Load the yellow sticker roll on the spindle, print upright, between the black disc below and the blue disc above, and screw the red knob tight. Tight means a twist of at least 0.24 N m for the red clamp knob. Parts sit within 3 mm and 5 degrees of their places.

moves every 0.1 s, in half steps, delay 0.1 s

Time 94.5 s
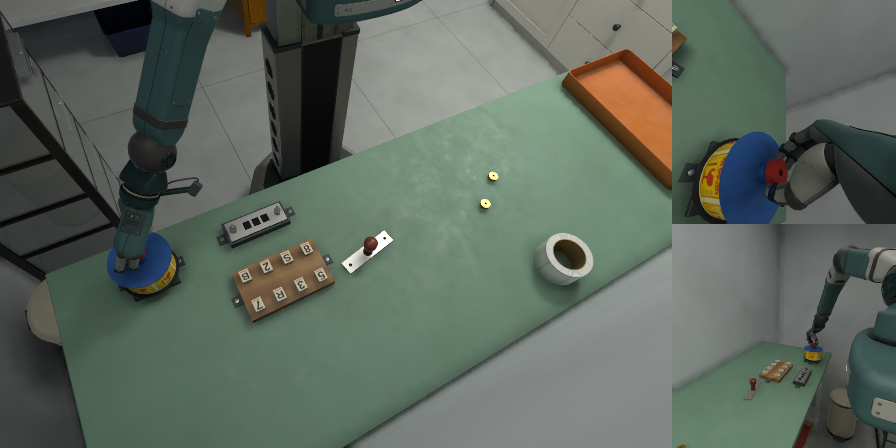C562 R410696331465594505485500401028t514524624i524567625m506566624e464582408

R496498501496522480500t504521494m500492498
R496498501494524481500t504520495m500493498
R496498501495524483500
R498498499495522483500
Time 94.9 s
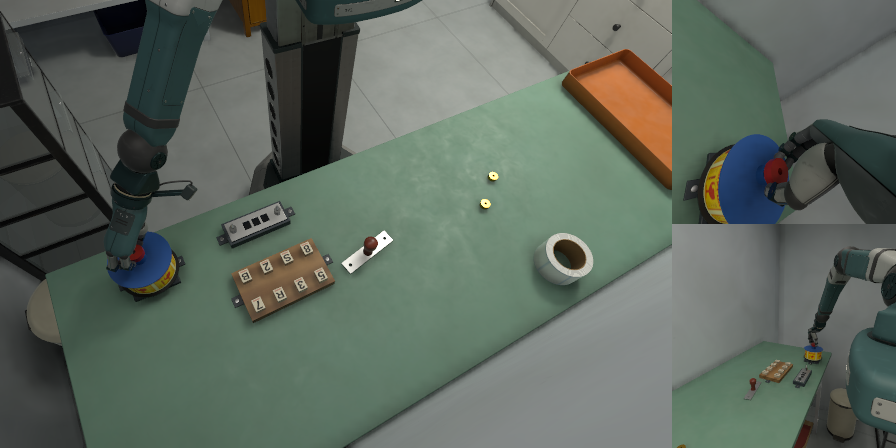C562 R410696331480598507468500405028t514524624i524567625m506566625e463582409

R499498498495514489500t504521494i498489497m499492497
R500498500497506497500t504524493i498488497m499491497
Rt505526492i497487496m500490497
Rt505527491i497486495m500490496
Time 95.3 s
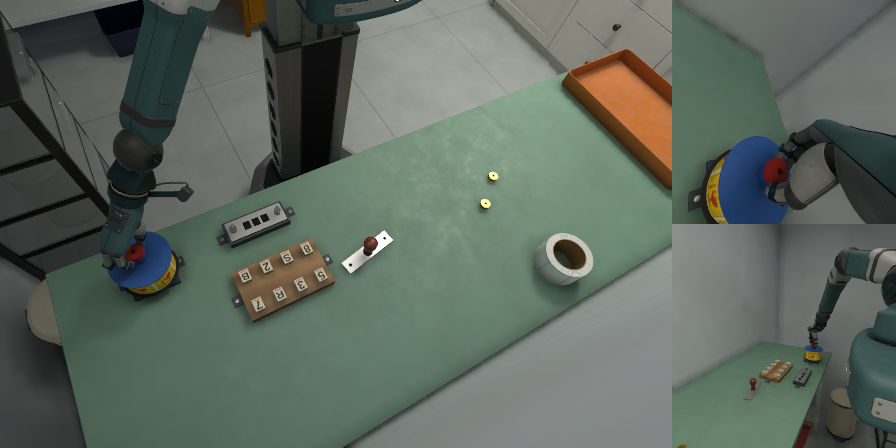C562 R410695331487599506460500409027t514524624i524567625m506566624e462583409

hold
R499498498498508494500
R498498499494518487500
R498498501492524486500
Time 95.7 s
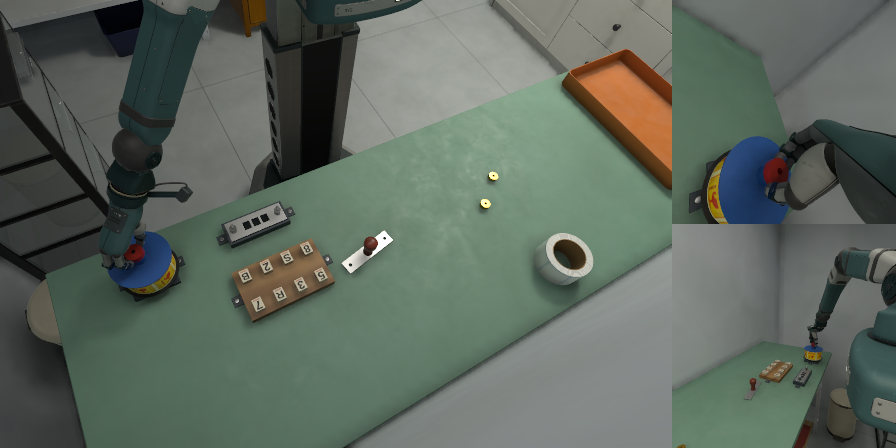C562 R410696331489599506456500410027t514524624i524567625m506565624e462583409

R498498501492524486500
R498498501492524486500
R498498501490524486500
R498498501488524489500
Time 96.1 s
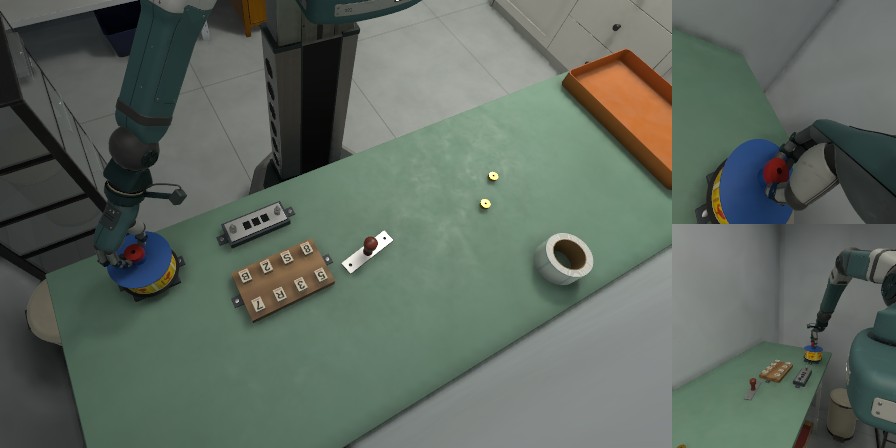C562 R410696331500600500442501419027t514525624i524567625m506565624e461583409

R498498501488522489500
R498500501490522488500
R498500501490522488500t507527491i498485496m500491498
R498498501491514492500
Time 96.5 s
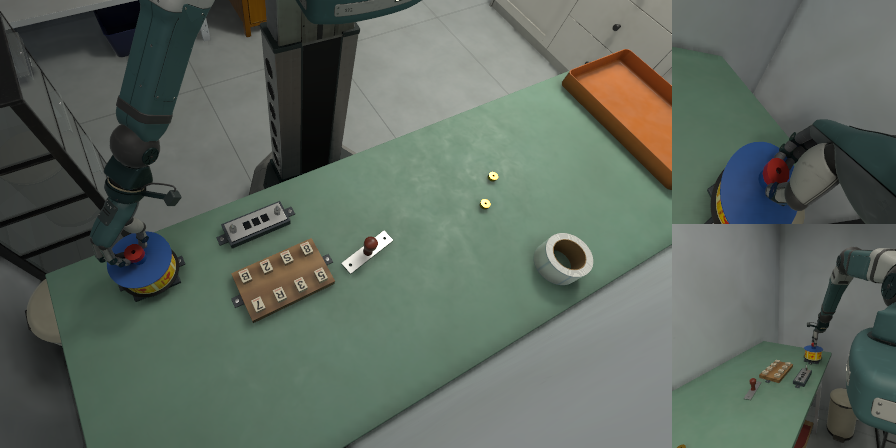C562 R410696332508599492430500429027t513525624i523567625m506565624e461583410

hold
hold
R499500498494512493500
R498500501488520489500
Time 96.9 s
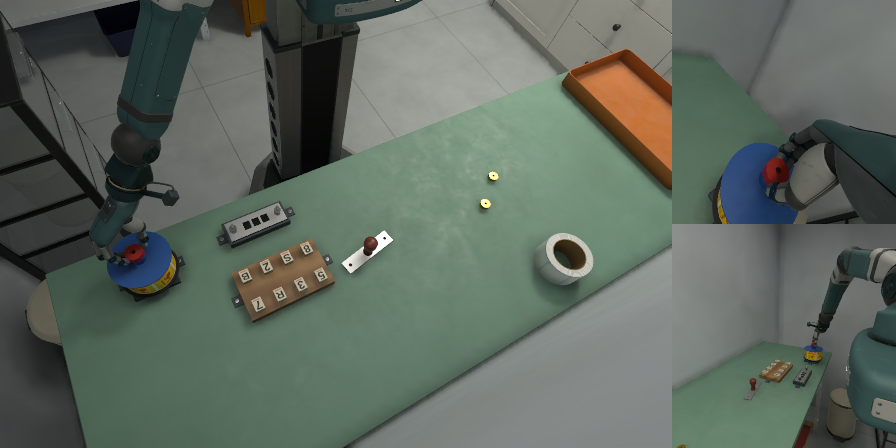C562 R410695332510599489426500433027t513525624i524567626m506565624e460582410

R498500501484524488500
R498500501482524489500
R499500502482524489500t509528491
R499500502482524489500
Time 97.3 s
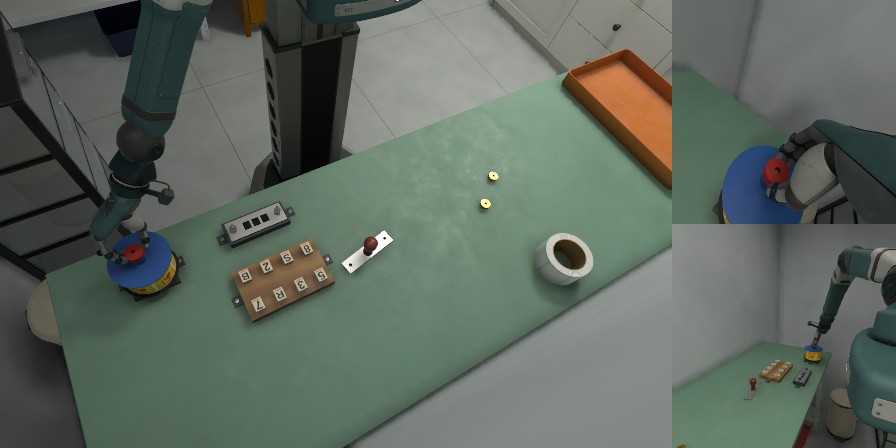C562 R409696332515596476416500446027t513525624i524567626m506565624e460582411

R499502502480524489500
R498502501480522489500
R499502502479522492500
R499502502479520492500
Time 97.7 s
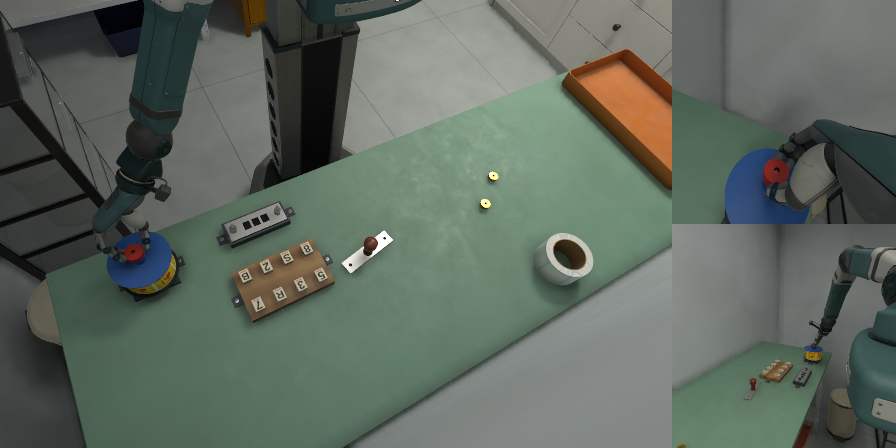C562 R410696332517591462408500460027t513525624i524567626m506565624e460581411

R500502500486514494500
Rt511528491i498484495
hold
hold
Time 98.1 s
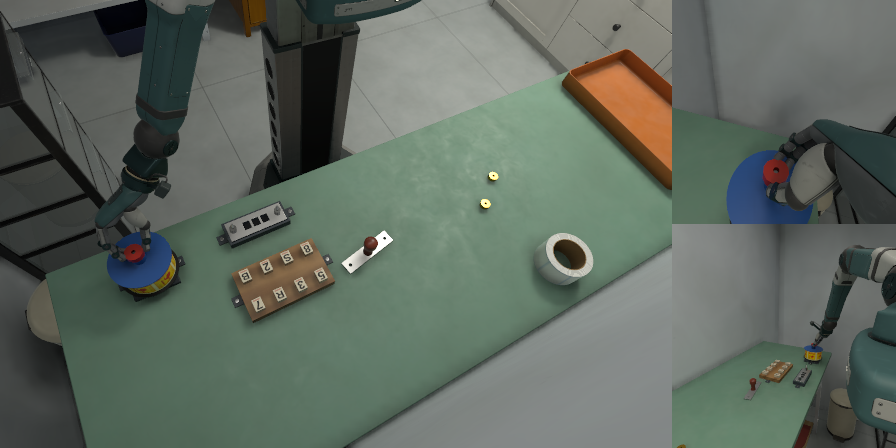C562 R410696332516587453406500467027t513525624i524567626m506565624e459581411

R499500498500500500500
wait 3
Rt507517496i498490497m500495499
Rt501503500i500498500m500499500
Rt500498500i500502500m500502500
Rt501497500i500504500m500504500
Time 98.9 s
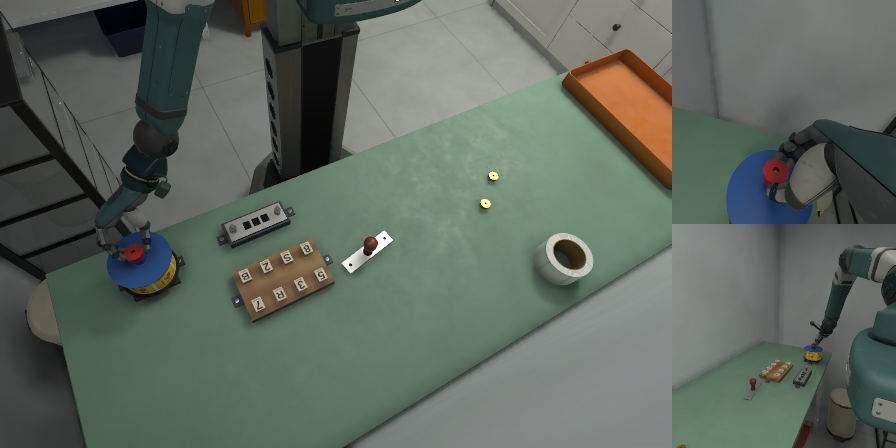C562 R409695332516587454406500467028t512524624i525568626m506565624e459581411

R502502499t502494499i500509499m500508500
Rt503489500i499511500m500514501
Rt502492500i499508500m500511501
Rt501497501i499503500m500505501
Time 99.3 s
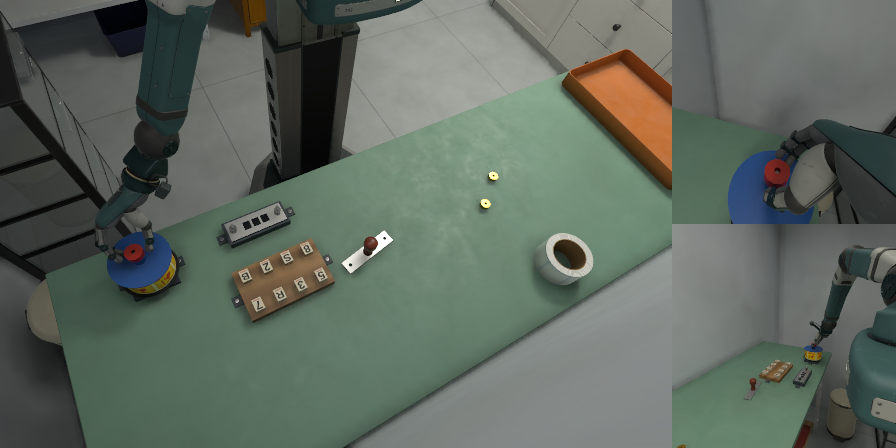C562 R410696332516587453406500467044t514517624i524577626m506574625e459581411

Rt501501500
hold
R499500498504496501500
R499498496512488505500
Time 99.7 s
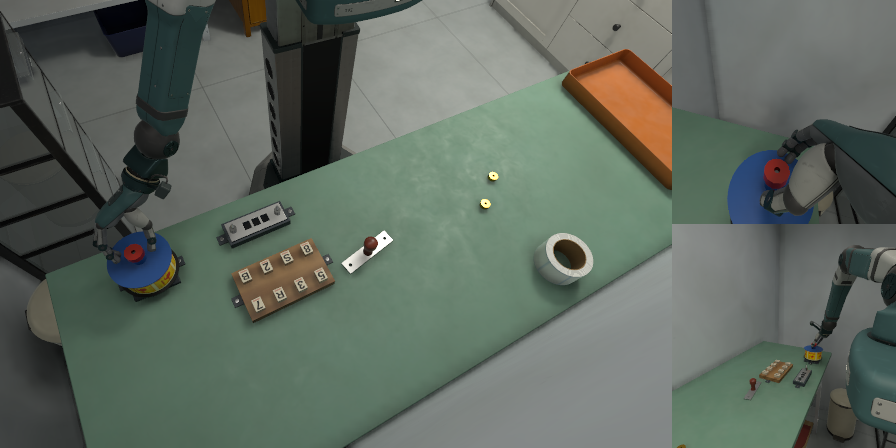C562 R410696332517587454406500467050t515514624i524579626m506580626e459581411

R498498494519480509500
R498496492524474511500
R500498494524472511500
R501498496522472512500
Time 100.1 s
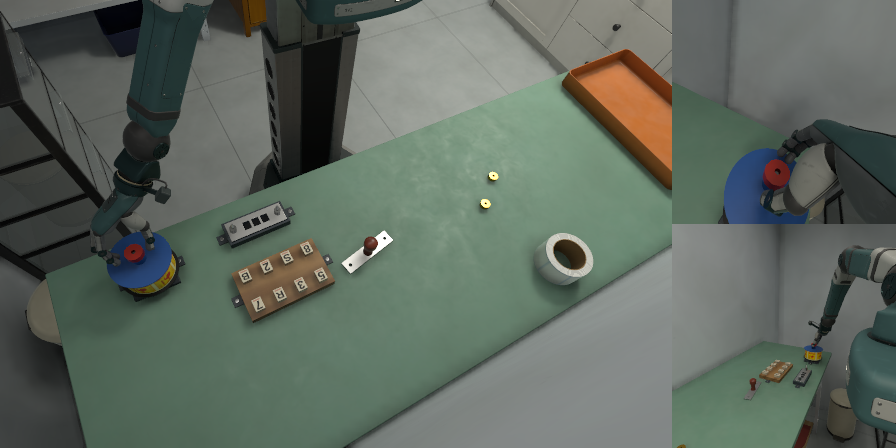C562 R409696332516594470412500453050t515514624i523579626m506579626e460582411

R503498495521472513500
R503498495519470515500
R503498495517470516500
R503498495515470516500
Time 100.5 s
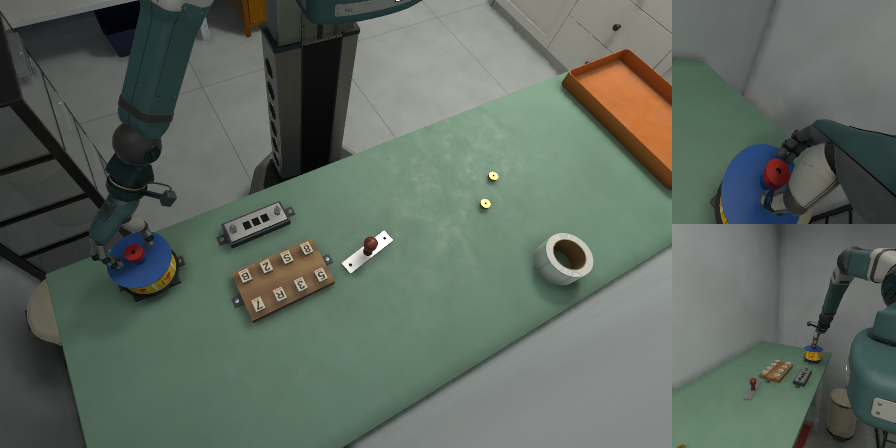C562 R409696331511599487424500435050t515514624i523579626m506579626e460582410

R503498497515470516500
R503498497513470517500
R503500497513470517500
R505502496513470517500
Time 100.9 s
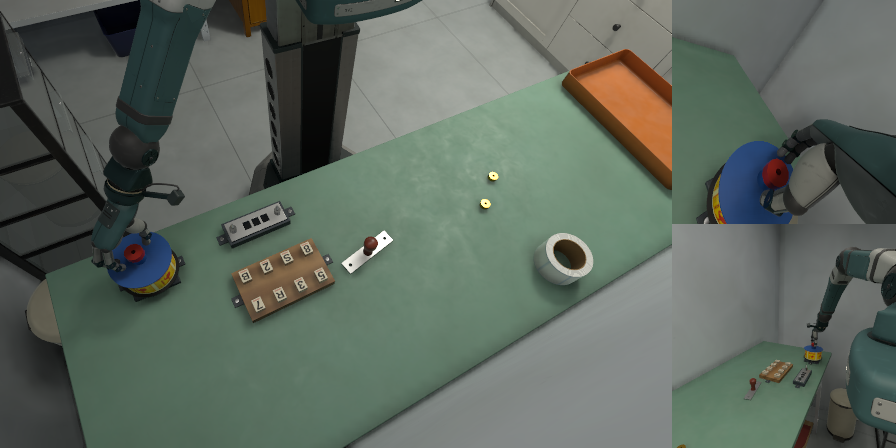C562 R410695331501600499441500420050t515514624i523579626m506579626e461583410

R505500496512470517500
R504500499510470520500
R504500499508470520500
R506500498508470520500
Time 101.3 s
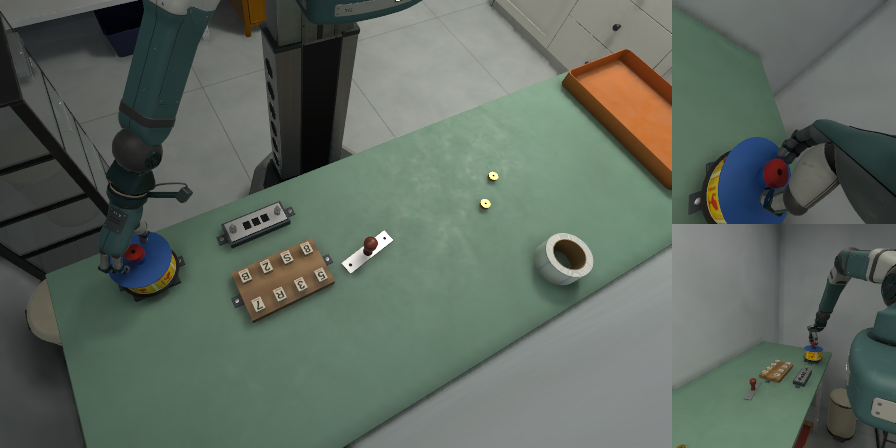C562 R410695331486599506460500408050t515514624i523579626m506579626e462583409

R506500500506472521500t500505500i500495500m500495500
R506500500507472523500
R504500501504476520500t500505500i500494500m500494500
R502500499502486512500t500504500i500494500m500494500
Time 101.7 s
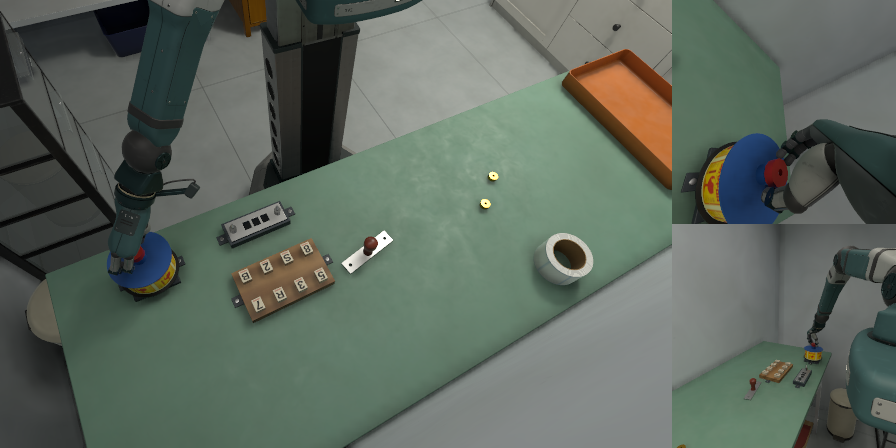C562 R410695331469595506480500402042t515518624i523575626m506575626e463582408

R500500500t500504500i500494500m500494500
Ri500494500m500494500
Rt500499500i500494500m500494500
Ri500499500m501494500
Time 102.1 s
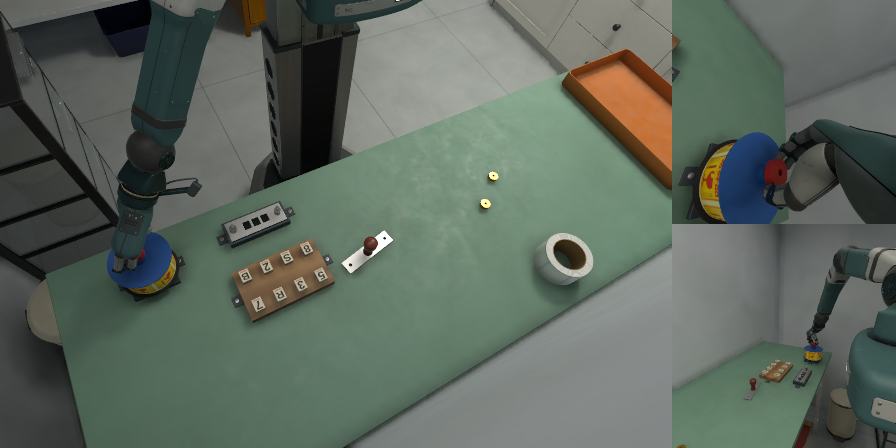C562 R410695331466594505484500401032t515521624i524569626m506568626e463582408

Rt500503500i500497499m500498499
Rt501514498i499492498m500494497
Rt502524494i499487496m499490495
Rt501522494
Rt501518496i498489497m500491497
Rt501520495i498488497m500490496
Rt501523493i498487496m500489495
R500500500501504496500t501524493i498486496
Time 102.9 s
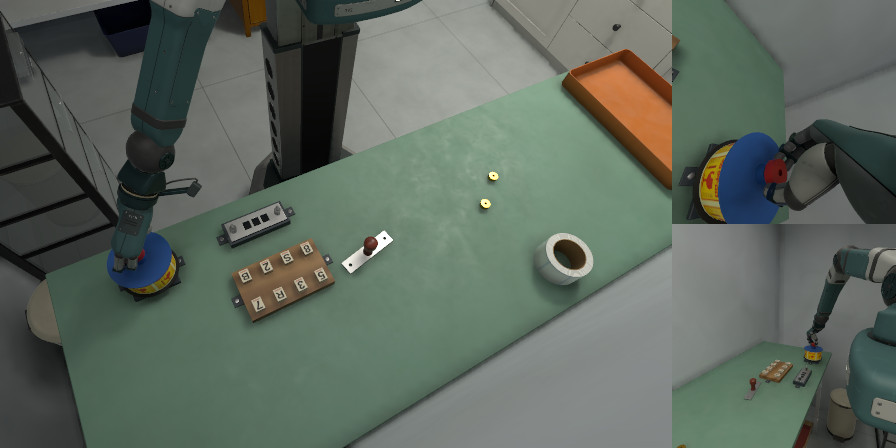C562 R410695331466594505484500401028t516523624i524567626m506565625e463582408

R498500501499512490500t502526492i498485495m500488495
R498498501495518485500
R496498501495522483500
R496498501495522483500
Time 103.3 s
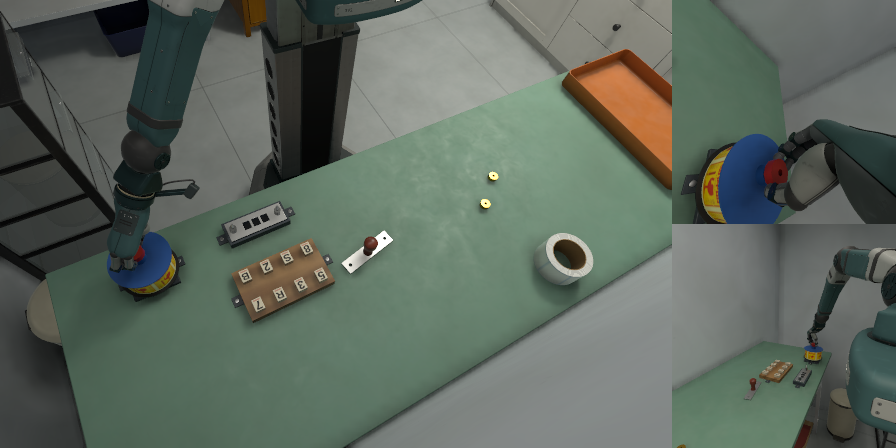C562 R410695331474596506474500403027t514523624i525566625m507565625e463582408

R496498501495522483500
R496498501495522483500
R494498502493524485500t507526492
R495498504492524486500
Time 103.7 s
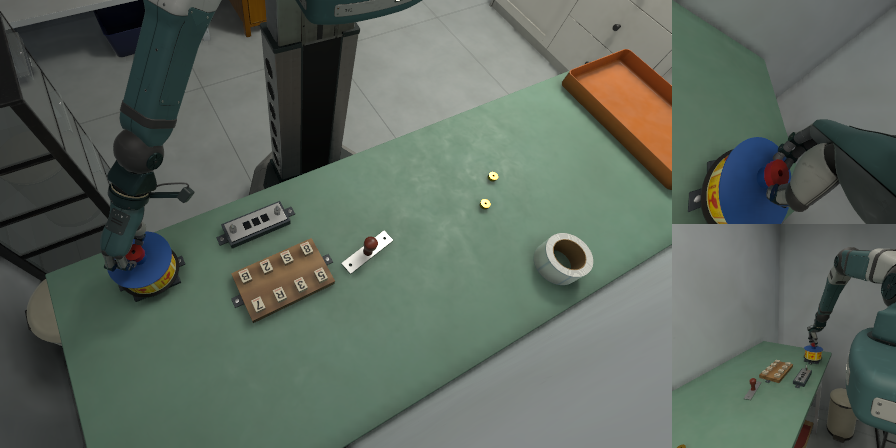C562 R410696331487599506459500409027t511523624i525565625m507565625e462583409

R495498504492524486500t510526492
R495498504494522487500
R497498503496512493500
hold
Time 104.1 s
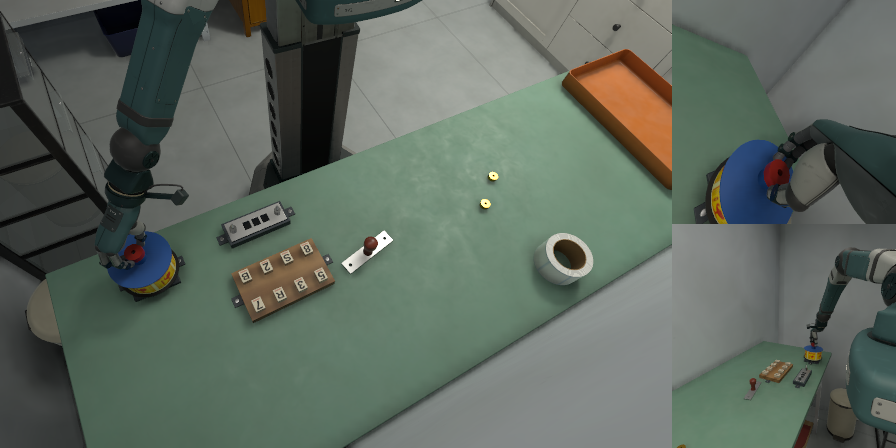C562 R410696331498600502446500416027t511524624i525565625m507565625e461583409

Rt512526492i496486496
hold
hold
hold
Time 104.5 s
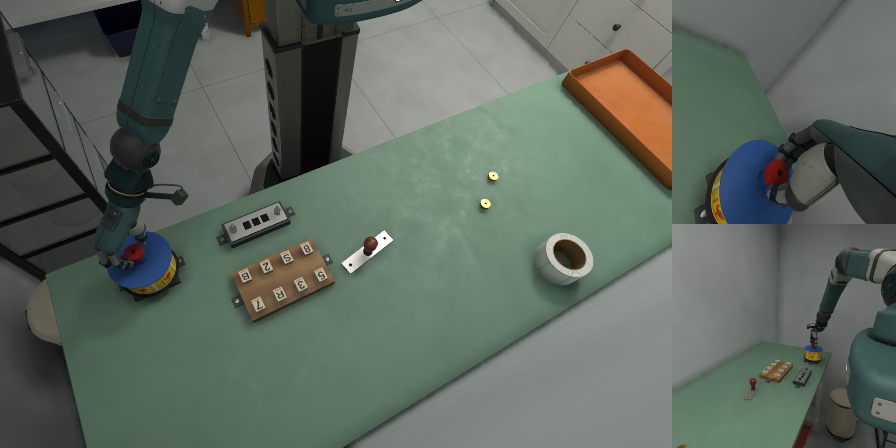C562 R410695331497600502446500416027t512523624i524566626m507565625e461583409

R497498503t512526492i497485495
hold
hold
R497498505496512493500
R495498506492520488500t512527491m499489496
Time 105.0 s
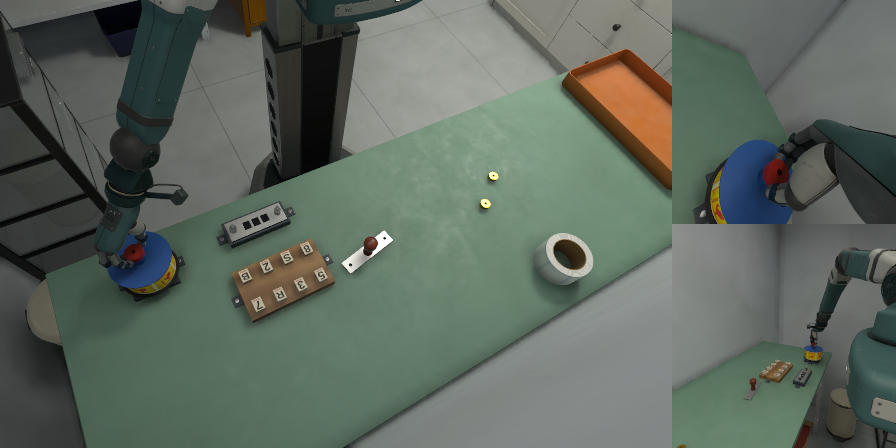C562 R410695331497600502446500416027t513523624i524566626m507565625e461583409

R495498506490524486500
R495498506490524486500
R495498506488524487500
R495500506488524487500
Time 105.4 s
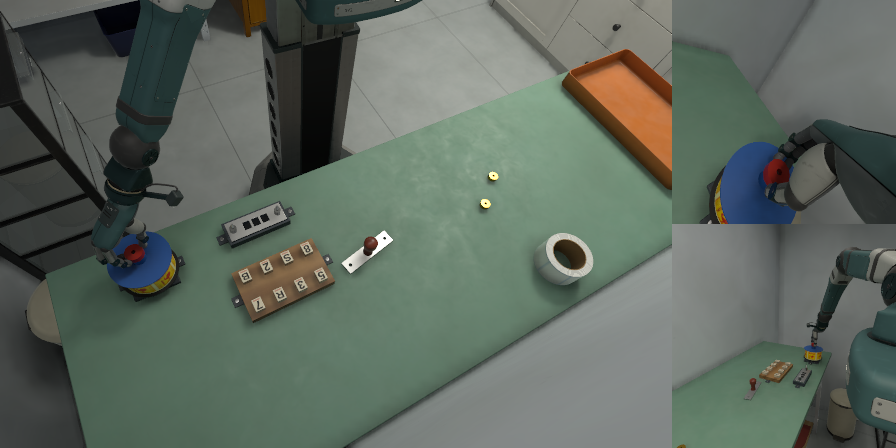C562 R410695331506600495434500425027t514524624i524566626m506565625e461583410

R497500505488524489500
R497500505486524489500
R497500505486524489500
R497500505486522489500
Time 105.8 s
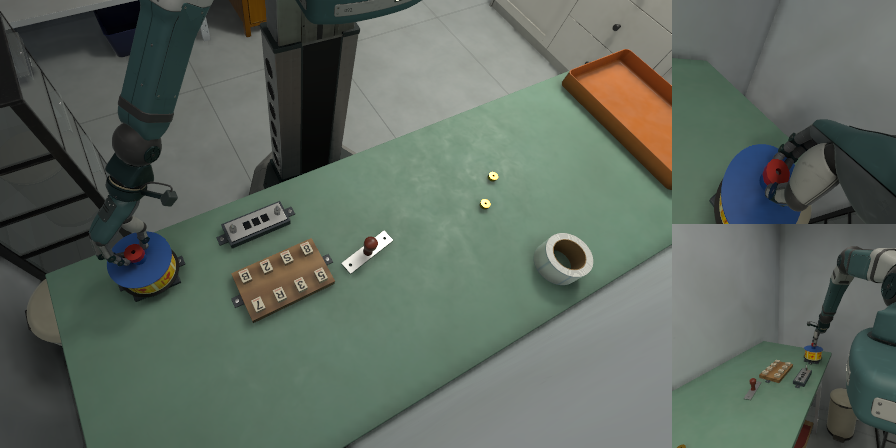C562 R410695331512598485422500437027t513524624i524566626m507565625e460582410

R497500505491514492500t514526491
hold
hold
R497500503493512496500
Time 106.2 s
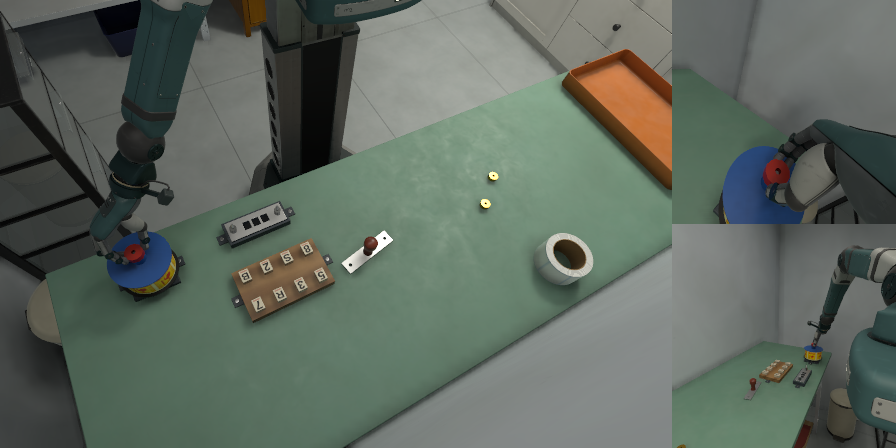C562 R410695332515596478417500445027t513524624i524566626m507566625e460582411

R497500505485520492500
R498500507482524489500
R497502505480524489500
R497502505478524490500t515526491i497484494m499488496
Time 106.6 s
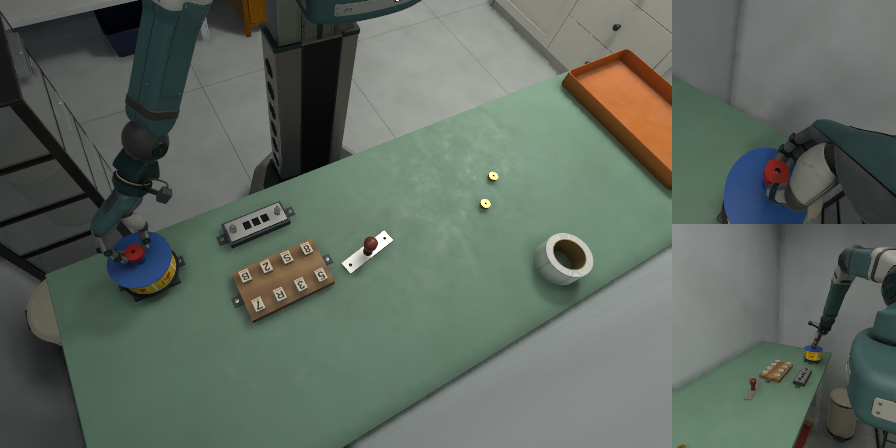C562 R410695332517593468411500454027t513524624i524566626m506566625e460581411

R497502505481522491500
R497500503488514493500
hold
hold
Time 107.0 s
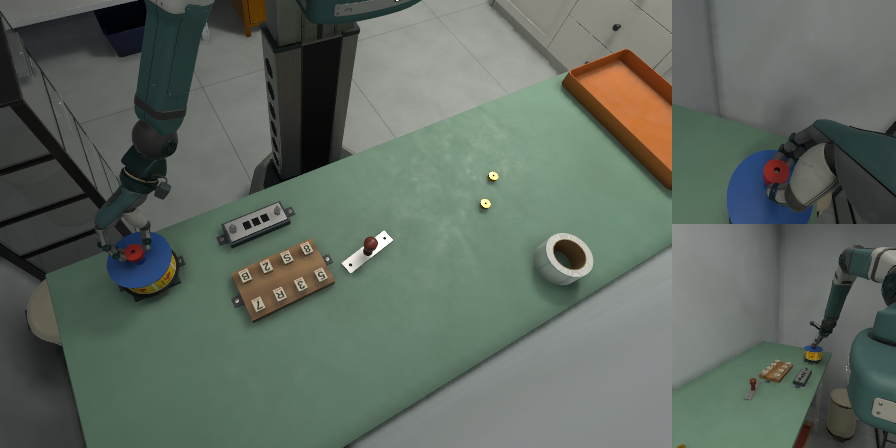C562 R410696332517588455406500466027t513524623i525567626m506566625e459581411

R502500499500500500500
hold
Ri496482493
hold
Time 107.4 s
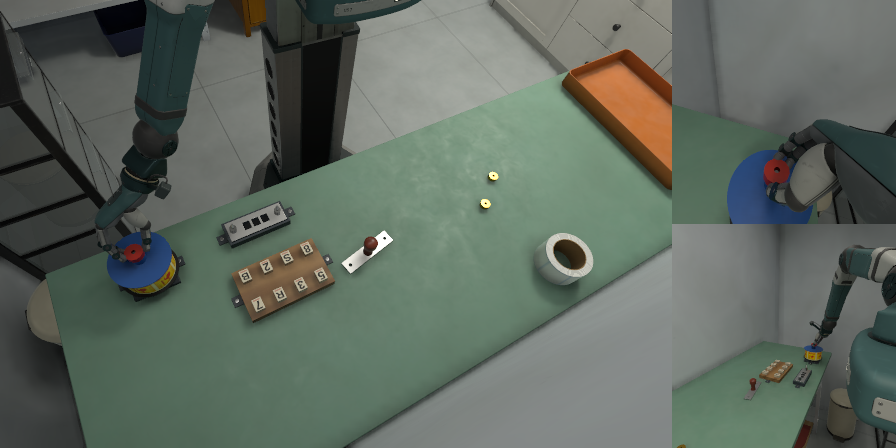C562 R410696332517588455406500465027t513525623i524568626m506566625e460581411

Rt512522494i497484495m500490497
R498500501t506509498i499493498m500495499
R496500501498504499500t500499500i501501500m500501500
Rt501497500i501503500m500503500
R498500501t502496500i500505500m500505500
Rt503487501i500515500m500515500
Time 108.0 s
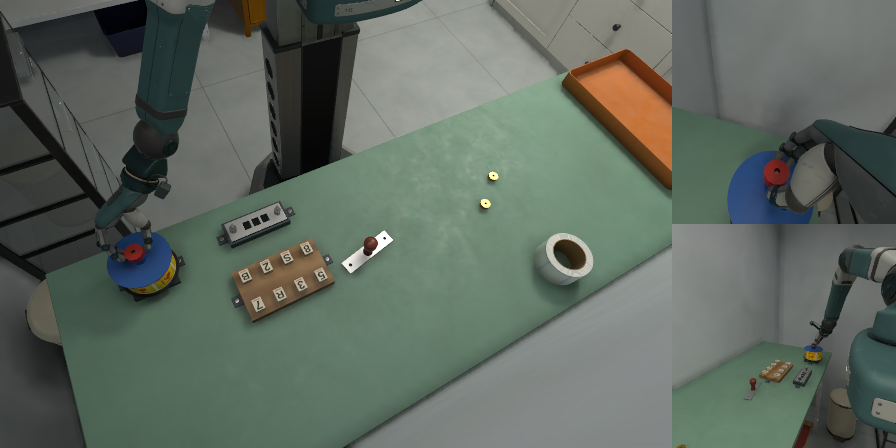C562 R410695332517587454406500467033t511522623i525570626m506569625e459581411

Rt504483501i499514500m500517500
R499502502t502490501m501511500
R499500502t501498500
R498500501
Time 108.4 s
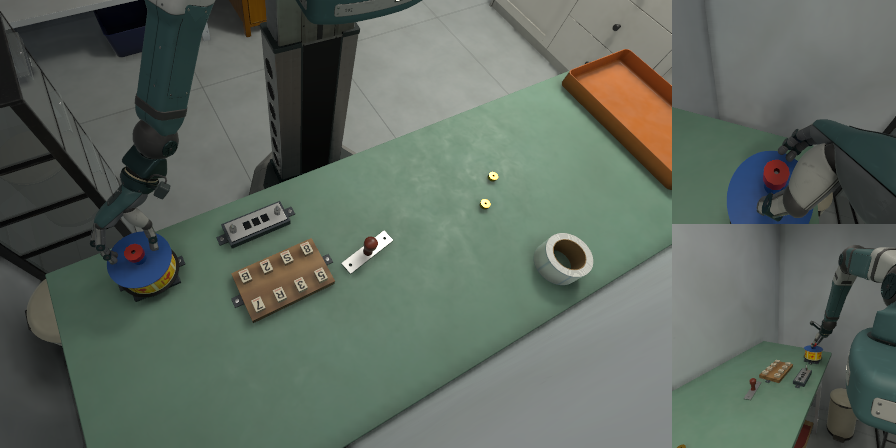C562 R409696332517587454406500467062t515507625i524584626m506585625e459581411

hold
hold
R502498499
R502490501
R501482502
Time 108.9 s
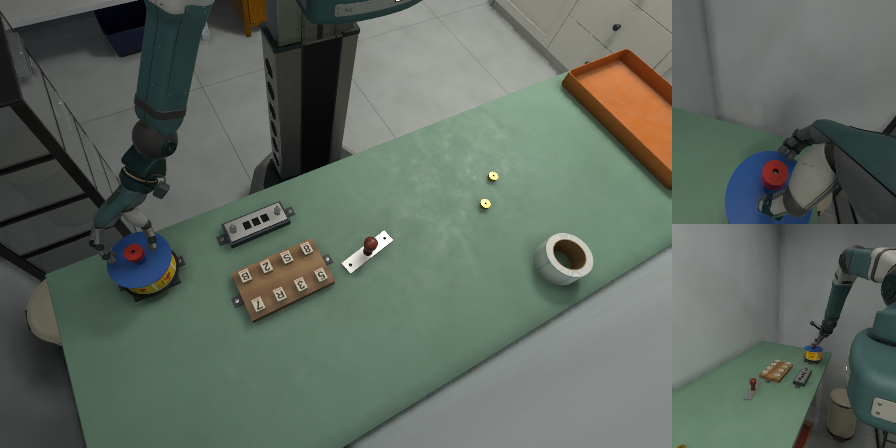C562 R409695332516587454406500467061t515509624i524584626m507585625e459581411

R498470507
R497456509
R495448512500502500500
R496446514
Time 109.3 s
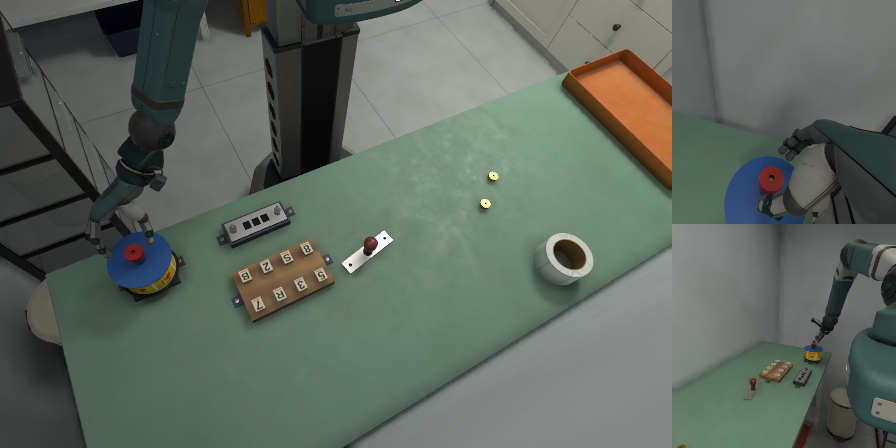C562 R409689334516587454406500467061t515509624i524585626m507585625e460576413

R495444518500502500500
R492442523500504500500
R492448521
R494458516500502500500
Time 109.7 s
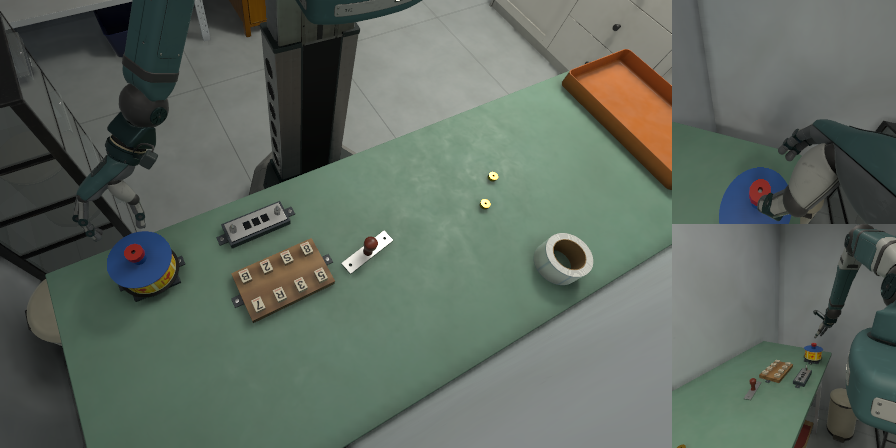C562 R408678337515587453405500469061t515509624i524585626m507585625e461566418

R497470511
R498480507
hold
R498496501
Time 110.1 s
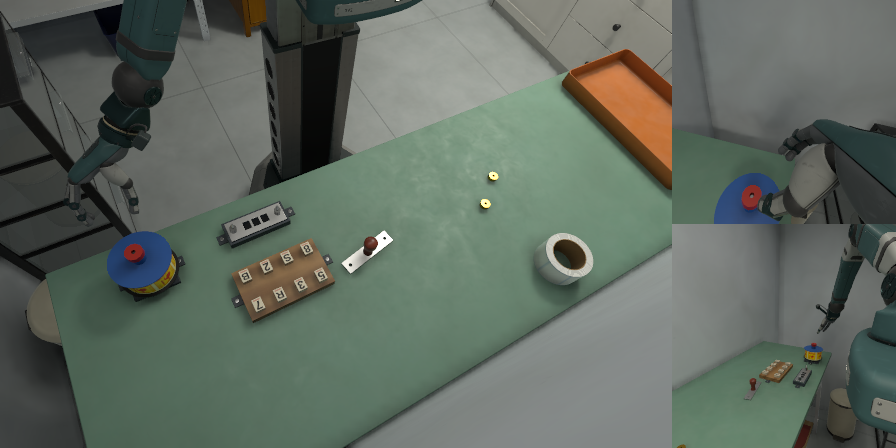C562 R407671340514587453404500470061t515509624i524585626m507585625e463560421

hold
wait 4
R502502499
hold
hold
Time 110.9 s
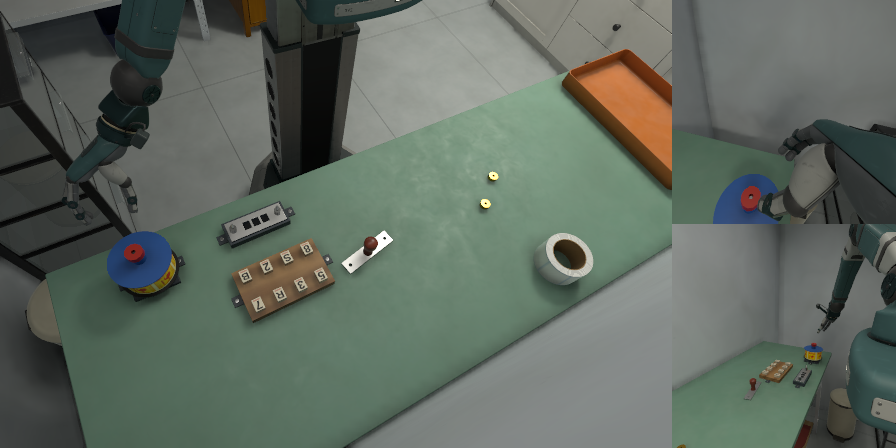C562 R406670340514587453404500470061t515509624i524585626m507585625e463560421

hold
hold
hold
hold
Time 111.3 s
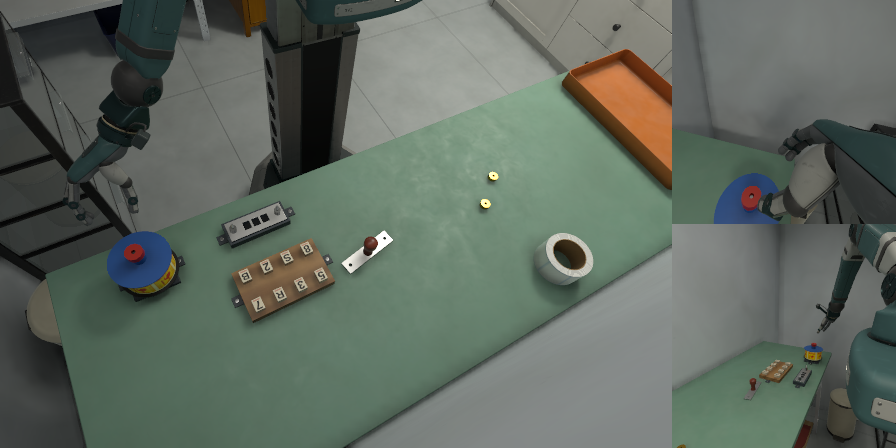C562 R407671340514587453404500470061t515509624i524585626m507585625e463560421

hold
hold
hold
hold
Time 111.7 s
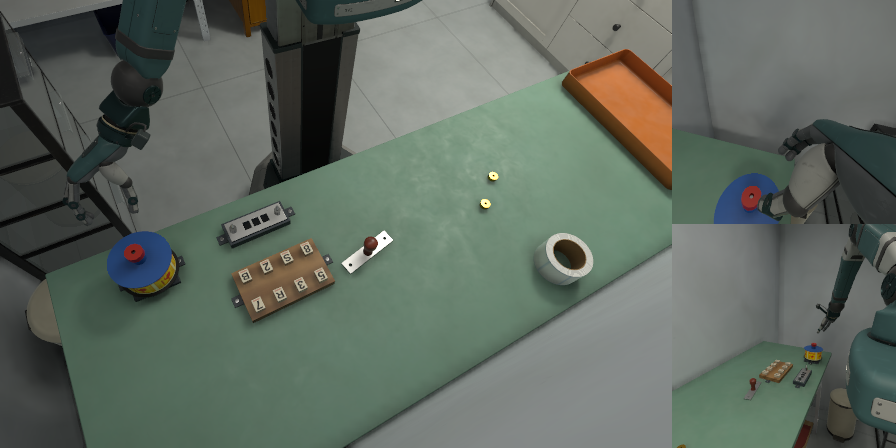C562 R407671340514587453404500470061t515509624i524585626m507585625e463560421

done
